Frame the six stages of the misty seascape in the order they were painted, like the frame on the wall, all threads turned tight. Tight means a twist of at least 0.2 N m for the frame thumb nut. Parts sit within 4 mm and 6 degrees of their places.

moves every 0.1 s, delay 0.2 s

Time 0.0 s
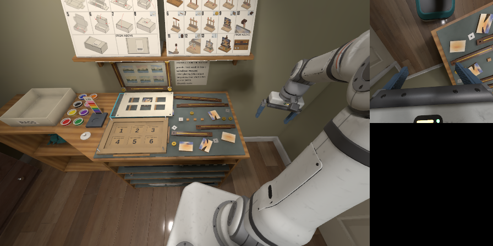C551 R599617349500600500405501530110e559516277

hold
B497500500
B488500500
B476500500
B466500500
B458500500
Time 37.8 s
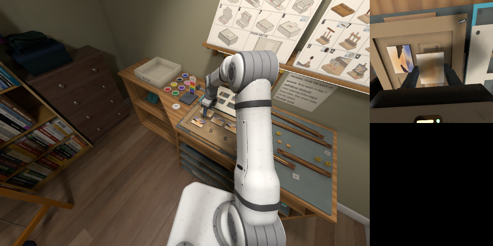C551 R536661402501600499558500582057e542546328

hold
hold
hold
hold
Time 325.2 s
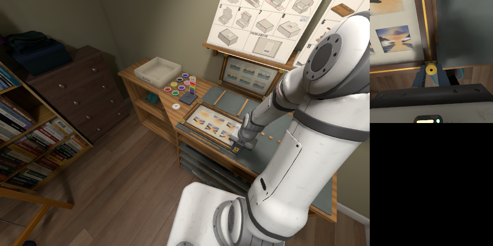C551 R568661334500600500575500434024e557521292

R500500500500558500500
R501500499500558500500
R501500499500559500500
R501500499500559500500
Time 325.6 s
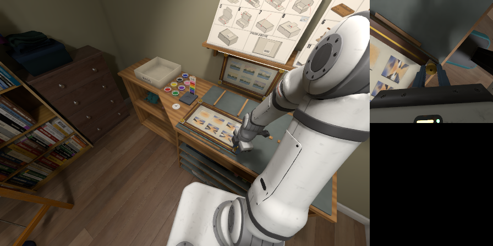C551 R568661334500600500499500400024e557521292

R500500499500558500500
R500500499500558500500
R500500499500559501500
R500500499500559501500
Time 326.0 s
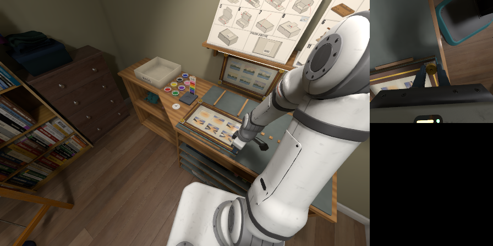C551 R568662334500600500422500438024e557521291

R500500499500559501500
R500500499500559501500
R500500499500559501500
R500500499499558501500
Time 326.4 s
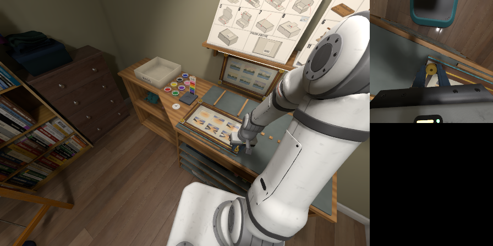C551 R569662334500600501402500522024e557521291

R500500499500558501500
R499500499500559501500
R499500499500559500500
R499500499500559500500
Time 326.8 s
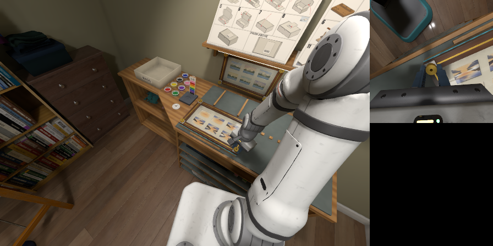C551 R569662334500600500455500589024e557521292

R499500499500558501500
R499500499500558501500
R499500499500559501500
R499500500500559500500
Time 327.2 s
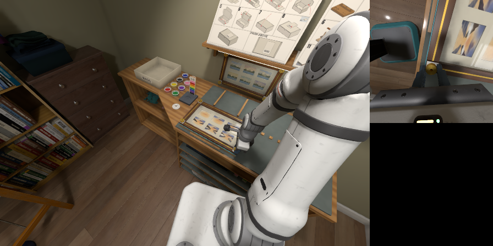C551 R569662334500600500541500591024e557521292

R499500500500558500500
R500500500500558501500
R500500500500545501500
R500500500500522500500
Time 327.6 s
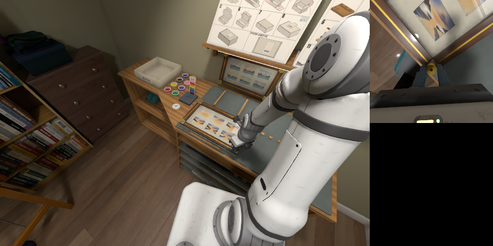C551 R568662334500600500596500526024e557521292

R500500500500506500500
hold
hold
R500500500500500500510
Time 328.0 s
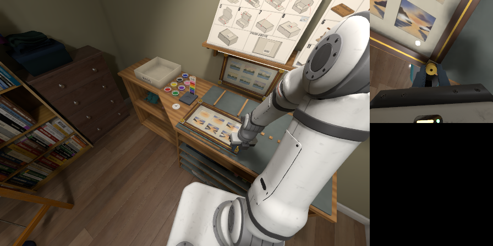C551 R568662334500600500600500496024e557521292

R500500500500500500507
hold
hold
R500499500500487500500
R500499500500463500500
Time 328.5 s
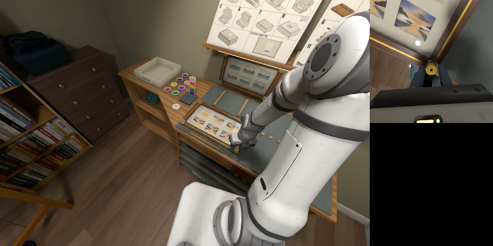C551 R568662334500600500600500496031e557521292

R500500500500447500500
R500500500500442500500
R500500500500441500500
R500500500500441500500
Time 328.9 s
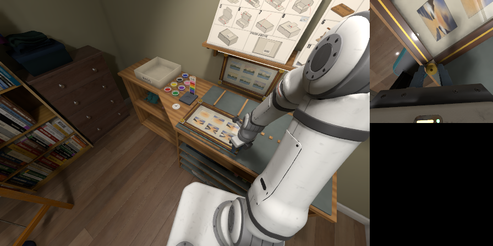C551 R568662334500600500586500552031e557521292

R500500500500442500500
R500500500500442500500
R500499500500441500500
R500499500500441500500
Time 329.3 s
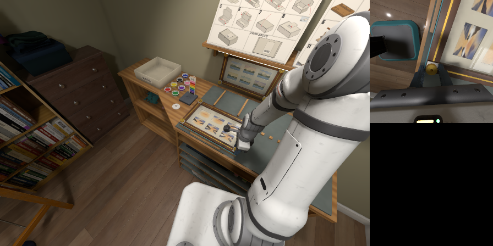C551 R568662334500600500514500599031e557521292

R500500500501442500500
R500500500501442500500
R500500499500441500500
R500500499500441499500
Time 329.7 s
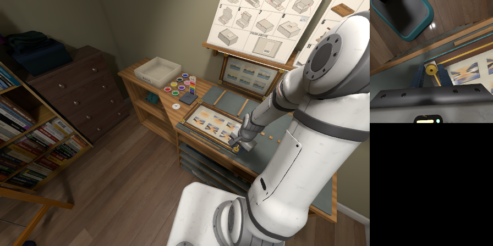C551 R568662334500600500432500574031e557521292

R500500500500442499500
R500500500500442500500
R500500500500442500500
R500500500500441500500
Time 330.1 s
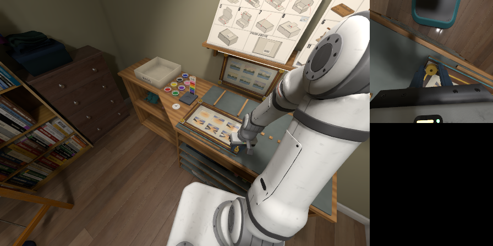C551 R568662334500600500400500494031e557521292

R500499500500441499500
R500500500500442499500
R500500500500442500500
R500500500500441500500
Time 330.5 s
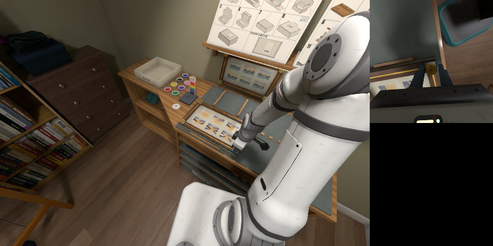C551 R568662334500600500442500419031e557521292

R500500500500441500500
R500500500500442500500
R500500500500442500500
R500499500501441500500
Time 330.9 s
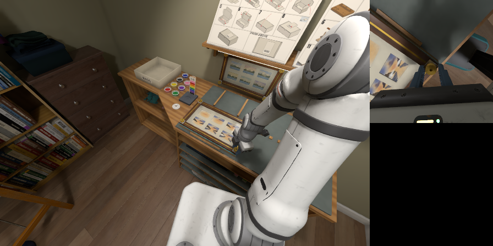C551 R568662334500600500526500403031e557521292

R500499500501454500485
R500500500500478500500
hold
hold
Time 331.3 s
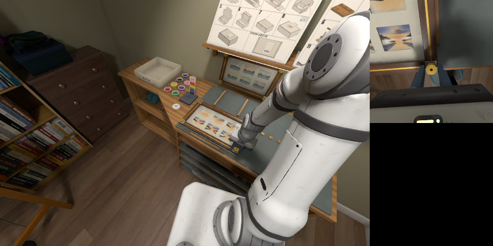C551 R568662334500600500584500446025e557521292

R500500500500514500500
R500500500500537500500
R500500500500553500500
R500500500500558500500
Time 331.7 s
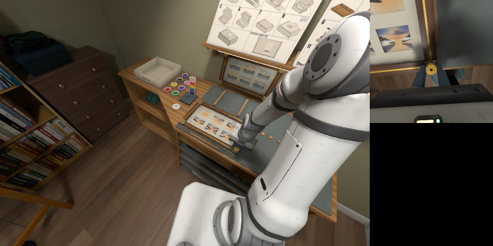C551 R568662334500600500575500434024e557521292

R500500500500559500500
R501500499500559500500
R501500499500558500500
R501500499500558500500
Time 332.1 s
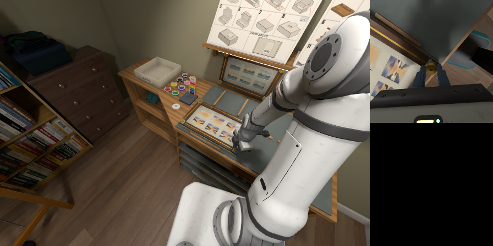C551 R568662334500600500498500400024e557521292

R500500499500559501500
R500500499500559501500
R500500499499559500500
R500500499499559500500
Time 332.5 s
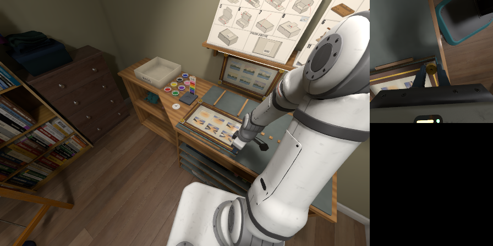C551 R568662334500600501421500438024e557521292

R500500499500558501500
R500500499500558501500
R500500499500559501500
R500500499500559501500
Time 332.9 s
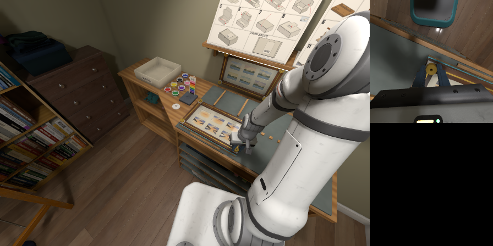C551 R569662334500600500402500521024e557521292

R500500499500559501500
R499500499500559501500
R499500499500559501500
R499500499500558501500
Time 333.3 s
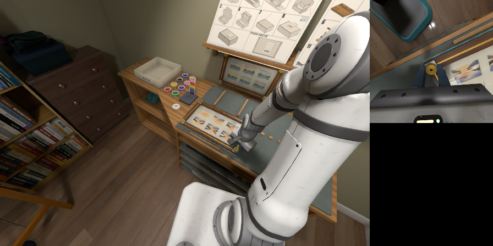C551 R569662334500600500455500589024e557521292

R499500499500558501500
R499500499500559501500
R499500499500559500500
R499500500500559500500
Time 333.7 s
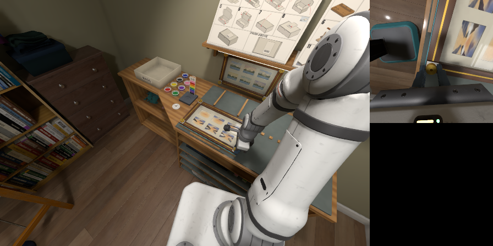C551 R569662334500600500540500591024e557521292

R500500500500559501500
R500500500500558501500
R500500500500545500500
R500500500500522500500
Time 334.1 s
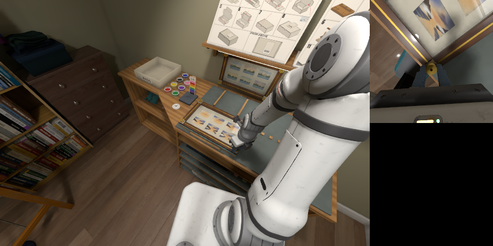C551 R569662334500600500597500526024e557521292

hold
hold
R500500500500500500510
R500500500500500500507
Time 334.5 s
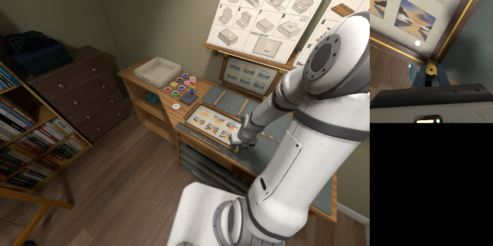C551 R568662334500600500600500496024e557521292

hold
hold
R500500500500496500500
R500500500500476500500
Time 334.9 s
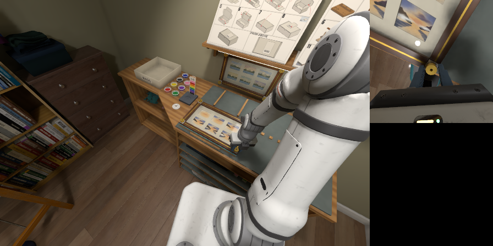C551 R568662334500600500600500496031e557521292

R500500500500453500500
R500500500500443500500
R500500500500442500500
R500500500500442500500
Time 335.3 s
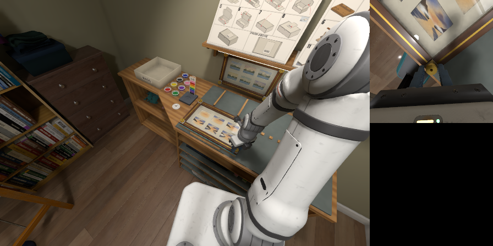C551 R568662334500600500591500542031e557521292

R500499500500441500500
R500499500500441500500
R500500500500442500500
R500500500500442500500
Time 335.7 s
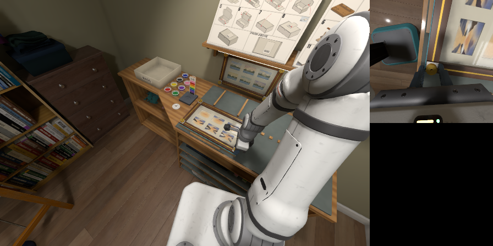C551 R568662334500600500525500597031e557521292

R500500500500441500500
R500500500501441500500
R500500500501442500500
R500500499500442499500
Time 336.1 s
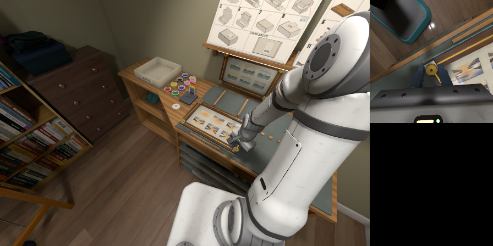C551 R568662334500600500441500580031e557521292

R500500499500441499500
R500500500500441500500
R500499500500442500500
R500500500500442500500
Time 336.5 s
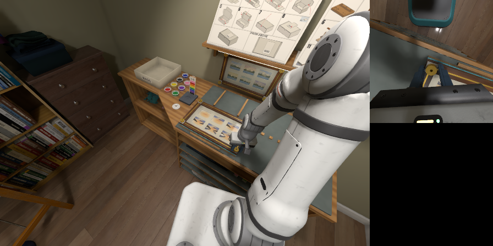C551 R568662334500600500400500505031e557521292

R500500500500441499500
R500500500500441499500
R500500500500442500500
R500500500500442500500
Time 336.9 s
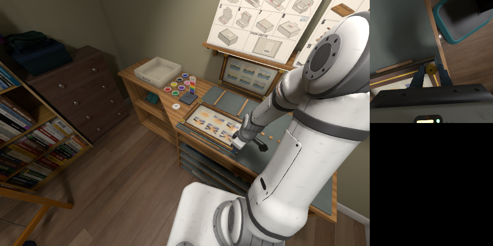C551 R568662334500600500433500426031e557521292

R500499500500441500500
R500499500500441500500
R500500500500442500500
R500500500501442500500
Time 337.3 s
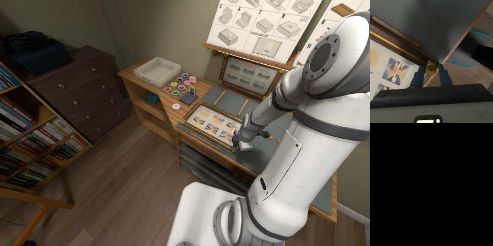C551 R568662334500600500515500401031e557521292

R500500500501446500484
R500500499500466500500
R500500500500488500500
R500500500500498500500
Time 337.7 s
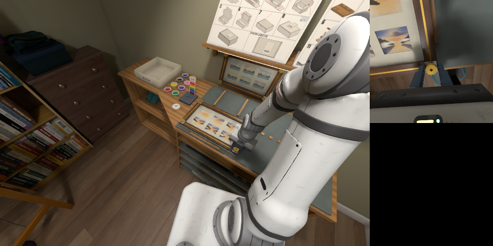C551 R568662334500600500582500443031e557521292

hold
hold
R500500500500504500500
R500500500500525500500
R501500500500547500500
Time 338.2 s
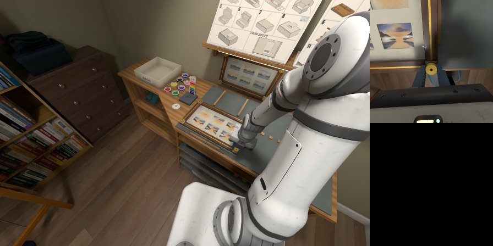C551 R568662333500600500585500447024e557521292

R501500500500556500500
R501500500500558500500
R501500500500559500500
R501500499500559500500
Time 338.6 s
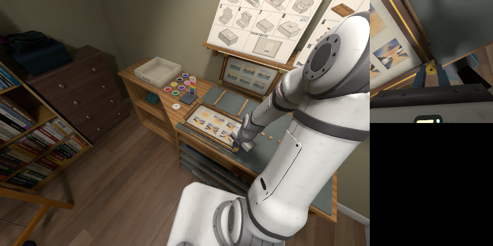C551 R568662334500600500542500409024e557521292

R501500499500559500500
R501500499500559501500
R501500499500559501500
R501500499499559500500
